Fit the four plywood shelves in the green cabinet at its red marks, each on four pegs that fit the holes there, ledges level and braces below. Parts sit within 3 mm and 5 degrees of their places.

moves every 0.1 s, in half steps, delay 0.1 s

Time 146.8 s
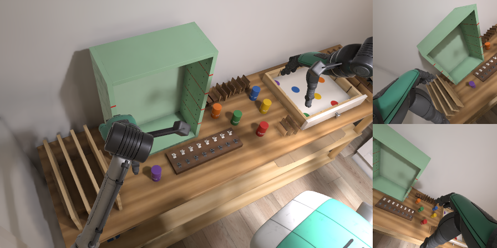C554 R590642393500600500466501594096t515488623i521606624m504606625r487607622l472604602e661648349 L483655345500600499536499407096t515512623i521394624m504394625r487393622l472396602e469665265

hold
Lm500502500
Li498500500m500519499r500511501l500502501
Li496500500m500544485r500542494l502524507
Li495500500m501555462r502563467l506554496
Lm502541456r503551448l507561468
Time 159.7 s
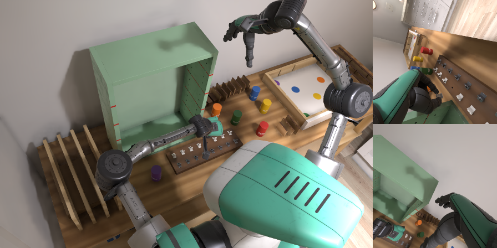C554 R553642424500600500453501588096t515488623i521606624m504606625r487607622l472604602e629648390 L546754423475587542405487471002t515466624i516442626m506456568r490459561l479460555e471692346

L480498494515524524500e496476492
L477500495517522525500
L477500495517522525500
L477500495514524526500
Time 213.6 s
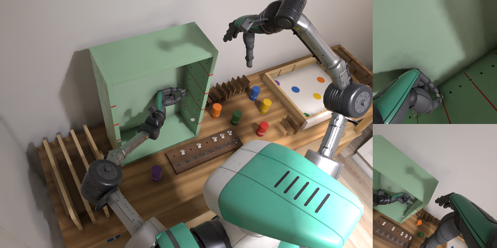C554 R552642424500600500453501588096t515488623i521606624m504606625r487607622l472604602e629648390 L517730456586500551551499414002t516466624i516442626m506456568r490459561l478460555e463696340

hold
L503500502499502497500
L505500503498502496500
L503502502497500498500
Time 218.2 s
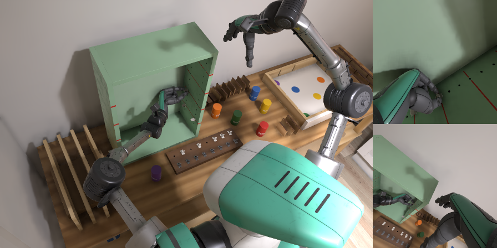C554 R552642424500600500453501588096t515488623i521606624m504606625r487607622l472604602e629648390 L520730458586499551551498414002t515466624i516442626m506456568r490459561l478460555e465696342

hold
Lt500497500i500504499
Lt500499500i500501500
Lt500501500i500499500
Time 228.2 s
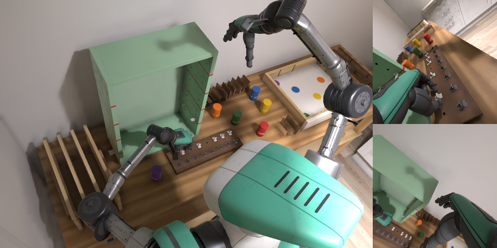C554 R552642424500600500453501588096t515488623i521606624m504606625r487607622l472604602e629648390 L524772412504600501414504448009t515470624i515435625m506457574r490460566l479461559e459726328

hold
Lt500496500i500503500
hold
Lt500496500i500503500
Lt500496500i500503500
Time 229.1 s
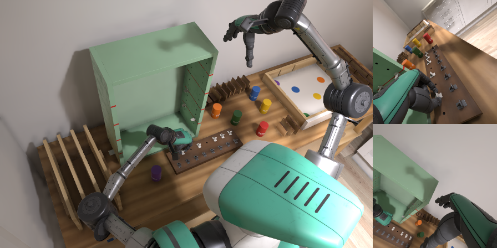C554 R552642424500600500453501588096t515488623i521606624m504606625r487607622l472604602e629648390 L524772411504600501414504448001t515465624i516440626m506457574r490460566l479461559e459726328

Lm500500497r500500497l500500498
Lt500496499i500504499m500500497l500500497
Lm500500497r500500497
Lm500500497r500499498l500499498
Lr500499498
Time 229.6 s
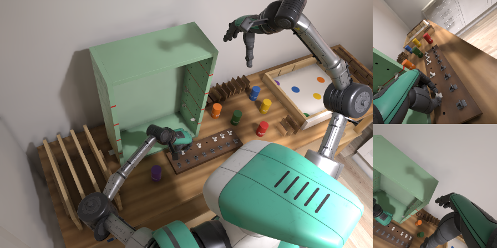C554 R552642424500600500453501588096t515488623i521606624m504606625r487607622l472604602e629648390 L524772411504600501414504448001t515465624i516440625m507456571r490460563l479461556e459726328

hold
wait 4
L500498500
L500496500
L500494500
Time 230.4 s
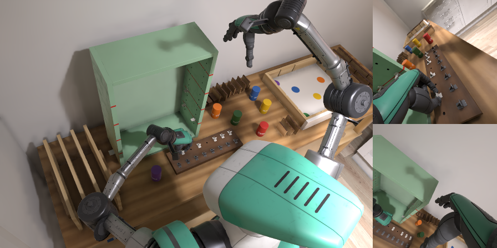C554 R552642424500600500453501588096t515488623i521606624m504606625r487607622l472604602e629648390 L524772412504600501414504448001t515464624i516440625m507456569r490459561l478460555e459726328

L500492500
hold
hold
hold
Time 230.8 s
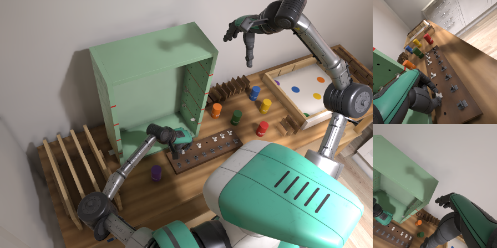C554 R552642424500600500453501588096t515488623i521606624m504606625r487607622l472604602e629648390 L524771412504600501414504448001t515464624i516440625m507456569r490459561l478460555e459725328

L500486500
L500470500
L498446499
L502432497499500497500
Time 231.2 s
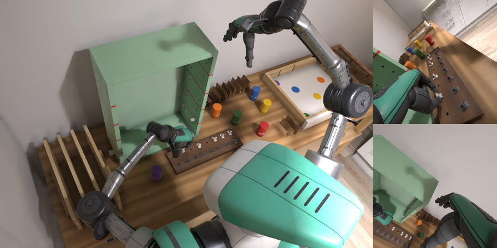C554 R552642424500600500453501588096t515488623i521606624m504606625r487607622l472604602e629648390 L524766412504600501415504448001t515465624i516440625m507456569r490459561l478460555e459724329

L512432486497494486500
L521442476498486474500
L529454467498484467500e480506465
L534462463496484466500
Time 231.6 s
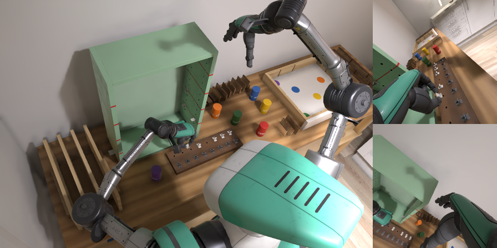C554 R553642424500600500453501588096t515488623i521606624m504606625r487607622l472604602e629648390 L528753408517599501419514443001t515465624i516440625m507456569r490459561l478460555e456722326

L538468460497486465500
L543474461497486465500
L544476462497486465500
L546476463495488463500
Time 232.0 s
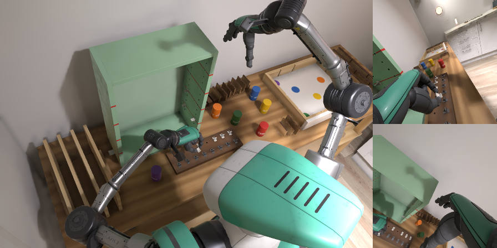C554 R552642424500600500453501588096t515488623i521606624m504606625r487607622l472604602e629648390 L537746400542591502433532434001t515465624i516440625m507456569r490459561l478460555e453725318

L546476466495488463500
L546478470494486465500
L543478478494486465500
L540480483493486464500e504518483
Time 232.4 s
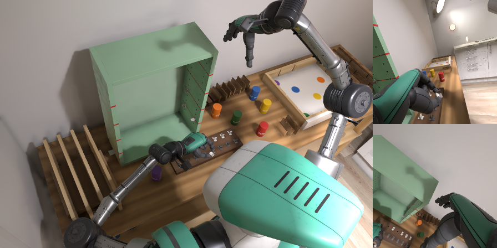C554 R552642424500600500453501588096t515488623i521606624m504606625r487607622l472604602e629648390 L548740393564577505450546426001t515465624i516440625m507456569r490459561l478460555e452731311

L533482493490486467500
L526486500488484468500
L517490511487484470500
L507494519485482471500
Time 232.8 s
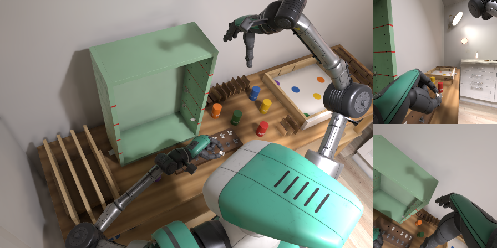C554 R552642424500600500453501588096t515488623i521606624m504606625r487607622l472604602e629648390 L555736393580559508472549418001t515465624i516440625m507456569r490459561l478460555e454734308

L496496528483480472500
L485498533483480472500
L476498539483478475500
L469496544482478476500
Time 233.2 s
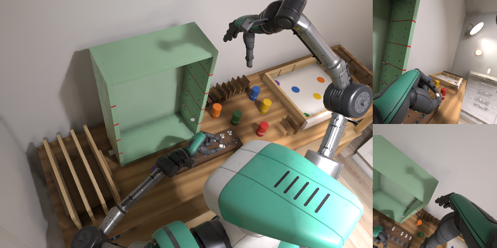C554 R552642424500600500453501588096t515488623i521606624m504606625r487607622l472604602e629648390 L554735399589543514494542410001t515465624i516440625m507456569r490459561l478460555e456739307

L459496547482476476500
L454496548483476475500
L448498550485474476500
L446496548488474475500
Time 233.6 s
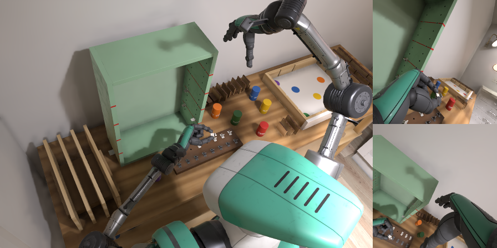C554 R552642424500600500453501588096t515488623i521606624m504606625r487607622l472604602e629648390 L545733410592529525517529406001t515465624i516440625m507456569r490459561l478460555e461746305

L444496549489476473500
L441494550489476473500
L440494551487476472500
L441494550487478472500
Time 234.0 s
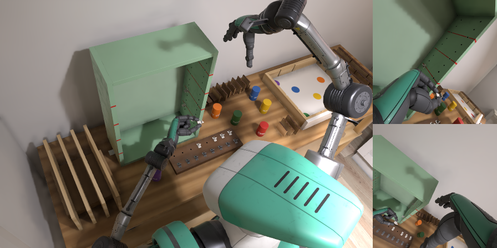C554 R552642424500600500453501588096t515488623i521606624m504606625r487607622l472604602e629648390 L533732421591514540538515409001t515465624i516440625m507456569r490459561l478460555e468753305

L445494547488480475500
L455492547488484478500
L483494544491490485500
L512494537494494491500
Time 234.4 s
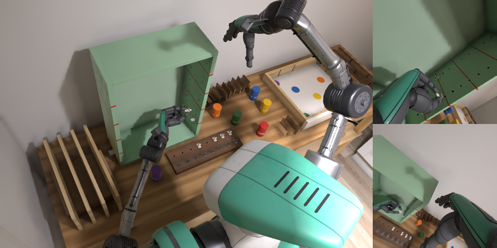C554 R552642424500600500453500588096t515488623i521606624m504606625r487607622l472604602e629648390 L522730432586502551551499414001t515465624i516440625m507456569r490459561l478460555e475758308

L523498523497498498500
L521498512
L512498503
hold
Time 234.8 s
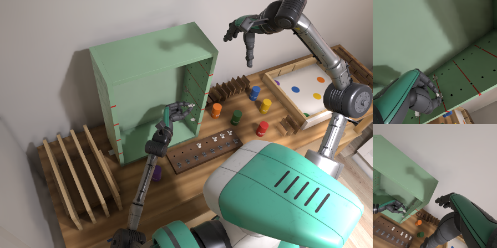C554 R553642424500600500453501588096t515488623i521606624m504606625r487607622l472604602e629648390 L526730437586501552552496415001t515465624i516440625m507456569r490459561l478460555e481760314

hold
hold
L508502498501500498500
L514506497501500496500
L513504499
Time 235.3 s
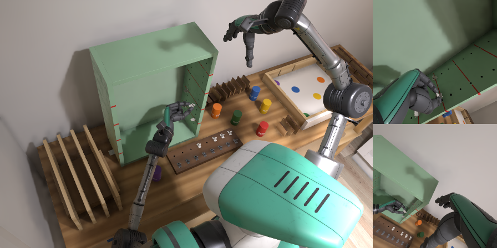C554 R552642424500600500453501588096t515488623i521606624m504606625r487607622l472604602e629648390 L527730437585501552552496415001t515465624i516440625m507456569r490459561l478460555e482760314

L508500503
hold
hold
hold
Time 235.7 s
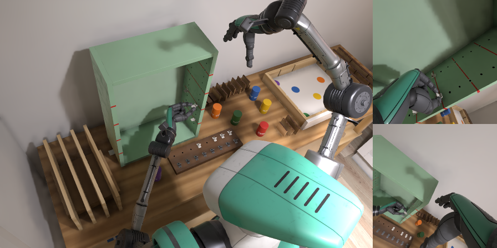C554 R552642424500600500453501588096t515488623i521606624m504606625r487607622l472604602e629648390 L529731437585500552552495415001t515465624i516440625m507456569r490459561l478460555e484761314

L502502501
L503502502
L503502502
hold
hold
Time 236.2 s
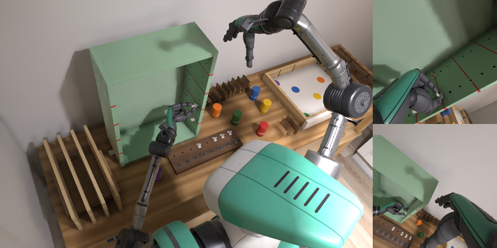C554 R552642424500600500453501588096t515488623i521606624m504606625r487607622l472604602e629648390 L529731438585500552552495415001t515465624i516440625m507456569r490459561l478460555e484761314

L501498503
hold
L500500500
L501502498
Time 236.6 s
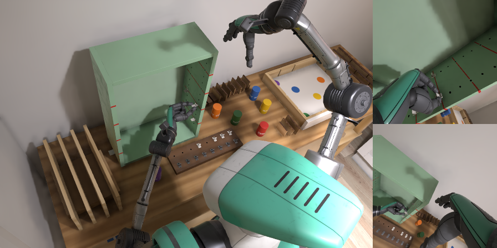C554 R552642424500600500453501588096t515488623i521606624m504606625r487607622l472604602e629648390 L529731438585500552552495415001t515465624i516440625m507456569r490459561l478460555e484761315

hold
hold
L502498501
hold
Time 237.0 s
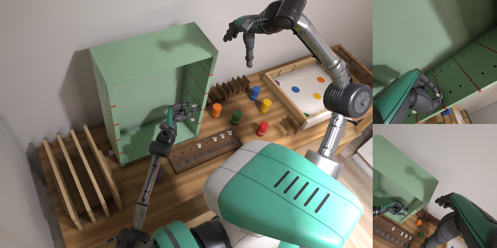C554 R552642424500600500453501588096t515488623i521606624m504606625r487607622l472604602e629648390 L530731438585500552552495415001t515465624i516440625m507456569r490459561l478460555e484761314

hold
hold
L502498501498500503500
L506498502497500505500
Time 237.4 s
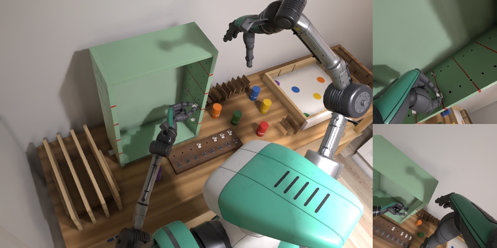C554 R552642424500600500453501588096t515488623i521606624m504606625r487607622l472604602e629648390 L530731438585500552552495415001t515465624i516440625m507456569r490459561l478460555e485761315

L508496503498500503500
L508498503
L505500503
hold
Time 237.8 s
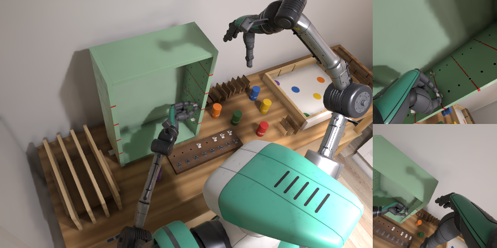C554 R553642424500600500453501588096t515488623i521606624m504606625r487607622l472604602e629648390 L531731439585503552552495415001t515465624i516440625m507456569r490459561l478460555e486761316

hold
hold
Lt500498500i500502500
Lt501500500i500501500
Lt500501500i500499500
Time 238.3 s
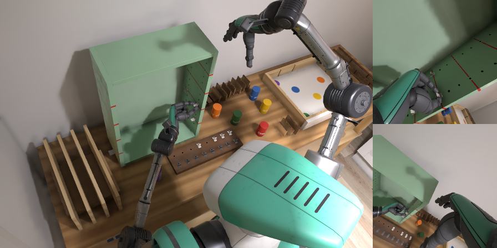C554 R552642424500600500453501588096t515488623i521606624m504606625r487607622l472604602e629648390 L531731439585503552552495415001t515465624i516440626m507456569r490459561l478460555e486761316

Lt500502500i500498500
Lt500502500i500497500
Lt500503500i500497500
Lm500500502r500500502l500500501
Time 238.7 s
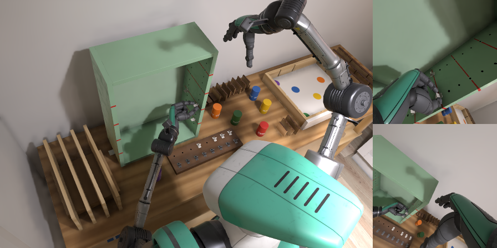C554 R552642424500600500453501588096t515488623i521606624m504606625r487607622l472604602e629648390 L531731439585503552552495415005t515467624i516438626m507456569r490459561l478460555e486761316

Lt500502500l500500502
Lt500502500m500501503r500501503
Lm500500502r500500502l500500502
L497498498m500500502r500500502
L492498494m500500502r500500502
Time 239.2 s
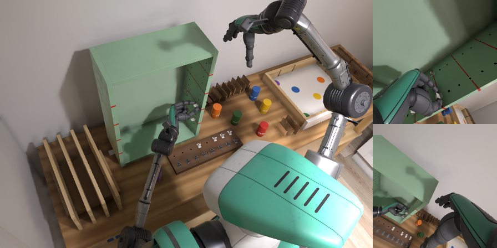C554 R552642424500600500453501588096t515488623i521606624m504606625r487607622l472604602e629648390 L531731439585503552552495415008t515470624i516436626m507457572r490460564l478460558e486761316

L483500489m500500502l500501501
L474500485e472492481
L468500476501498503500l501501501
L464502464501496506500
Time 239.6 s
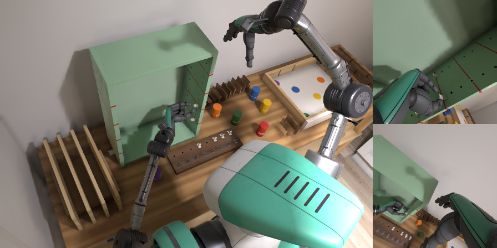C554 R553642424500600500453501588096t515488623i521606624m504606625r487607622l472604602e629648390 L527731436585503552552495415008t515470624i516436626m507457574r490460566l478461559e483760314

L485508457503500514500
L526512453507506526500
L559516458508510532500
L577520467507514533500
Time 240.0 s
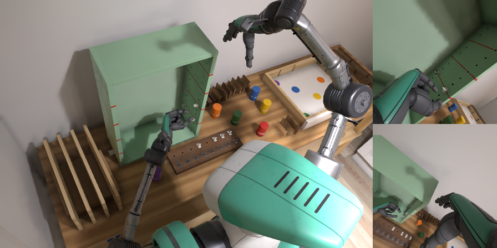C554 R552642424500600500453501588096t515488623i521606624m504606625r487607622l472604602e629648390 L528734427585513551551505414008t515470624i516436626m507457574r490460566l479461559e478761306

L585518477506516535500
L589518485506518535500
L592518491507518533500
L593518501507518533500
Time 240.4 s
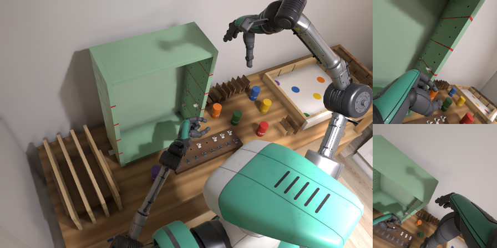C554 R552642424500600500453501588096t515488623i521606624m504606625r487607622l472604602e629648390 L546739422585533542537521409008t515470624i516436626m507457574r490460566l479461559e480761308

L591518507505518532500e517486557
L590516512504518534500e519480563
L587514514504516534500e524478566
L584512515504516534500
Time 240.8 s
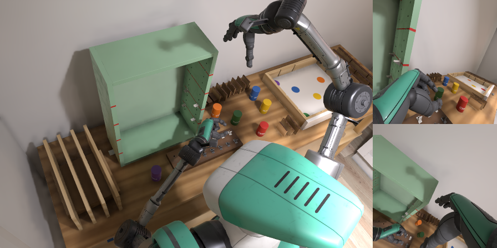C554 R552642424500600500453500588096t515488623i521606624m504606625r487607622l472604602e629648390 L566743423579552532517531407008t515470624i516436626m507457574r490460566l479461559e484758319

L577512515504518534500
L571510516505518532500
L562510515505518532500
L554510512504518534500
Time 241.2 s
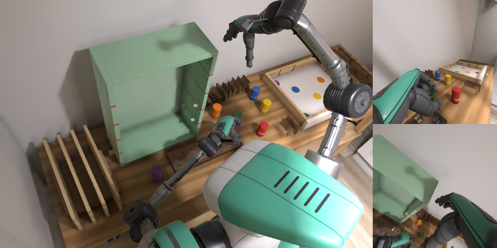C554 R552642424500600500453501588096t515488623i521606624m504606625r487607622l472604602e629648390 L582747426568569525496536407008t515470624i516436626m507457574r490460566l479461559e490752334

L544508510504520534500
L531506508505520532500
L518506505505520532500e497440541
L506506502505520532500e485428538
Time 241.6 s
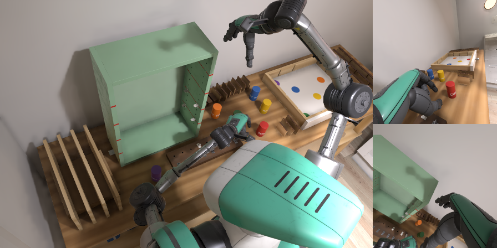C554 R553642424500600500453501588096t515488623i521606624m504606625r487607622l472604602e629648390 L590749428552584518473536411008t515470624i516436626m507457574r490460566l479461559e494742345

L496504499506522530500
L488504497505522529500
L483506496505522529500
L481506497507524529500
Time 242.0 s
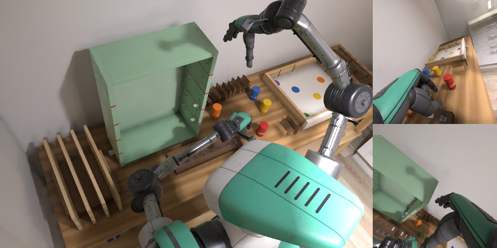C554 R552642424500600500453501588096t515488623i521606624m504606625r487607622l472604602e629648390 L587751428534593515452531418008t515470624i516436626m507457574r490460566l479461559e492729351

L476510496506524530500
L473510494505524529500
L473512494506524528500
L473514494506526528500
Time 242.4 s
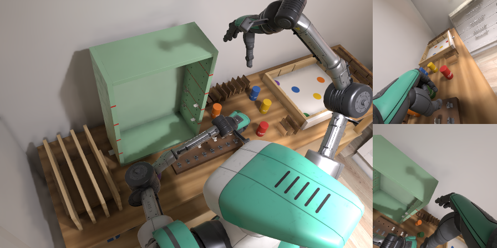C554 R553642424500600500453501588096t515488623i521606624m504606625r487607622l472604602e629648390 L581753427515598515432521430008t515470624i516436626m507457574r490460566l479461559e490722353

L473516494506524528500
L476520493506524528500
L481528492505520522500
L487536494503514517500
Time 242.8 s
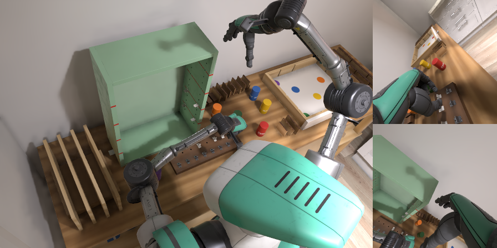C554 R552642424500600500453501588096t515488623i521606624m504606625r487607622l472604602e629648390 L575758426498598518417508445008t515470624i516436626m507457574r490460566l479461559e489718354

L492538497502508508500e498504499
L499530497
L501520498
hold
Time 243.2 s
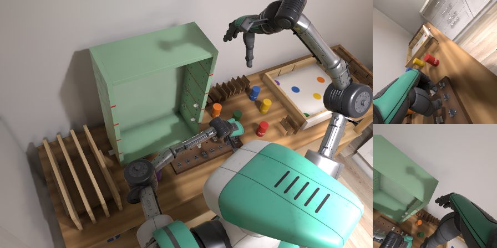C554 R552642424500600500453501588096t515488623i521606624m504606625r487607622l472604602e629648390 L574765425494598519414504449008t515470624i516436626m507457574r490460566l479461559e488718354

hold
hold
hold
L501514498501498498500
L502526497
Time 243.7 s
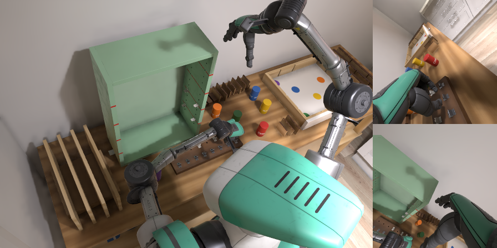C554 R552642424500600500453500588096t515488623i521606624m504606625r487607622l472604602e629648390 L574765425494598519414505449008t515470624i516436626m507457574r490460566l479461559e489719354

L501528496
L501522498
L500516500
L500508500
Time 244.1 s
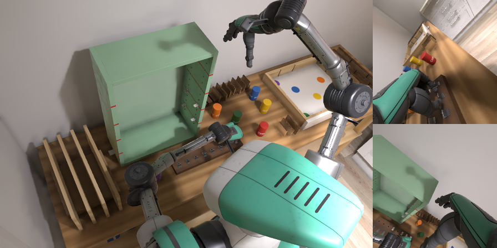C554 R552642424500600500453501588096t515488623i521606624m504606625r487607622l472604602e629648390 L574771425494598519415505448008t515470624i516436626m507457574r490460566l479461559e489722353

hold
hold
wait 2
Lt500498500i500503500
Lt500496500i500506500
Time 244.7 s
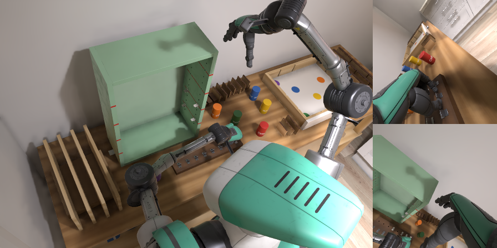C554 R552642424500600500453501588096t515488623i521606624m504606625r487607622l472604602e629648390 L574772425494598519415505448008t515470624i516436626m507457574r490460566l479461559e489722353

Lt500496500
Lt500496500i501506500
Lt500496500i500501499
Lt500501500i500503499
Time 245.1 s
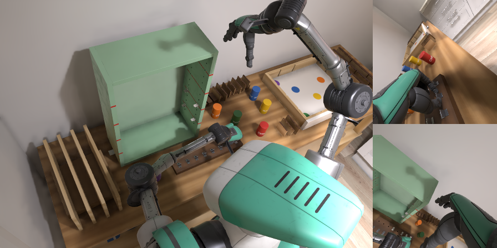C554 R553642424500600500453501588096t515488623i521606624m504606625r487607622l472604602e629648390 L574772425494598519415505448002t515466624i516441626m507457574r490460566l479461559e489722353

Lt500497499i501507498m500500499r500500499l500500499
Lm500500497r500500497l500500498
Li501506499l500500497
Lm500500497r500500497
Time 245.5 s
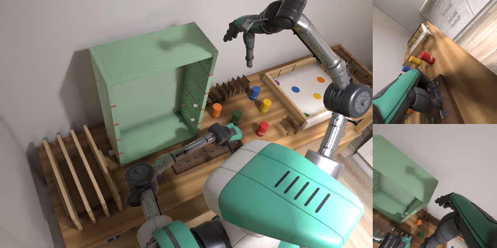C554 R553642424500600500453501588096t515488623i521606624m504606625r487607622l472604602e629648390 L574772425494598519415505448002t515466624i516442626m507457572r490460564l479461558e489722353

Lm500500497l500499498
Lr500499498
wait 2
L498498499
L498496499
L498494499
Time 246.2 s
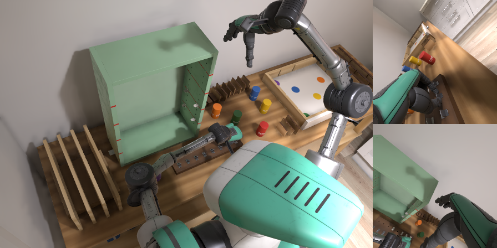C554 R553642424500600500453501588096t515488623i521606624m504606625r487607622l472604602e629648390 L574772425494598519415505448002t515466624i516442626m507457569r491459561l479460555e489722353

L501492498
hold
hold
L500498500
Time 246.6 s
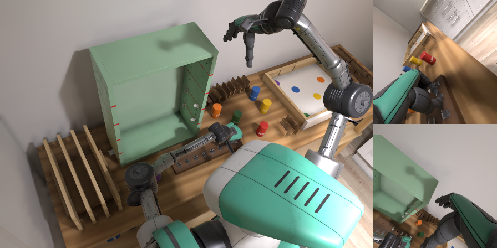C554 R552642424500600500453501588096t515488623i521606624m504606625r487607622l472604602e629648390 L574771425494598519415505448002t515467624i516443626m507457569r491459561l479460555e489722353

Lt501496499m500499499
hold
hold
L501486498
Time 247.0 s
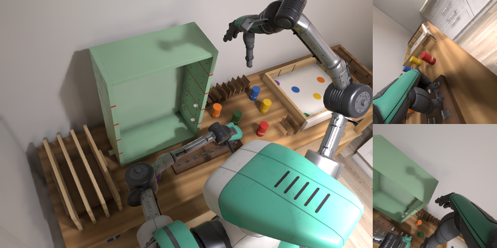C554 R552642424500600500453501588096t515488623i521606624m504606625r487607622l472604602e629648390 L574771425494598519415505448002t515467624i516443626m507456568r491459561l479460555e489722353

L501468498
L500446500
L498436499502500501500
L495446497511506509500
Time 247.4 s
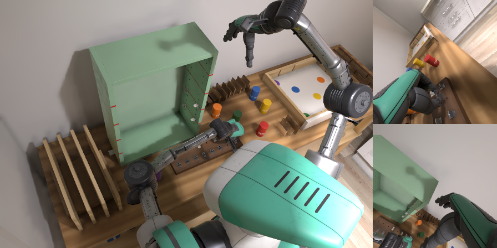C554 R552642424500600500453501588096t515488623i521606624m504606625r487607622l472604602e629648390 L574762425494598520415506448002t515467624i516443626m507456568r491459561l479460555e488719354

L493466493518514519500e488466504
L488480492523516523500e487468501
L486488493523518523500
L484490495523518523500
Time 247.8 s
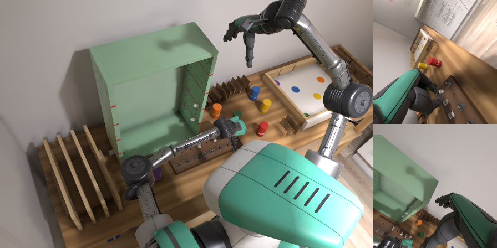C554 R553642424500600500453501588096t515488623i521606624m504606625r487607622l472604602e629648390 L572755424484593534410501457002t515467624i516443626m507456568r491459561l479460555e486713354

L484494492523518523500
L481494492525516524500
L480496494525516524500
L479496491524518521500
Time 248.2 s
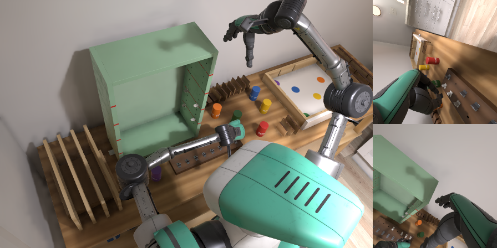C554 R552642424500600500453501588096t515488623i521606624m504606625r487607622l472604602e629648390 L567753424475581553405491469002t515467624i516443626m507456568r491459561l479460555e482709353

L477498492524518521500
L477498492523518523500
L476498493523516523500
L474498492524516521500e477484487
